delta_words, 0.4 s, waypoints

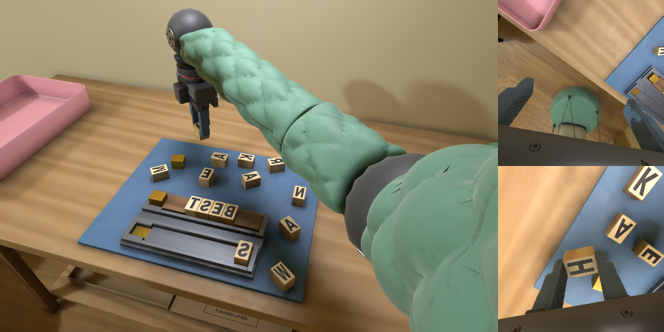R -107 418 617, 0 100 0, 50 0 -86, 35. L -436 179 422, 0 100 0, 99 0 15, 110. Camera 1305, 1 66 75, 100 -1 0

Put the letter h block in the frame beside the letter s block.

R right 12 up 1 near 52 ccw 23 close 10 L right 0 tipaway 0
